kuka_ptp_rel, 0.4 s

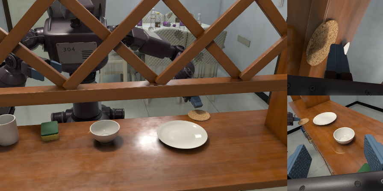R joints 44 27 -1 143 -122 70 0, 541 -82 236, 52 84 -16, 86 -52 3, 94. L joints -13 61 24 124 24 -42 -40, 535 548 42, 85 21 -48, 46 15 87, 0. Torso joints 152. Camera 1603 134 629, -89 13 -44, 14 99 1

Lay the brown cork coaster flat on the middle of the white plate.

R: PTP_REL {A1 0.34, A2 0.06, A3 0.11, A4 0.24, A5 -0.04, A6 0.23, A7 0.32}
L: PTP_REL {A1 -3.52, A2 -18.25, A3 1.12, A4 -0.22, A5 -15.06, A6 24.91, A7 -5.87}
L: GRIP(40.0)
SET_torso({t1 -1.0})
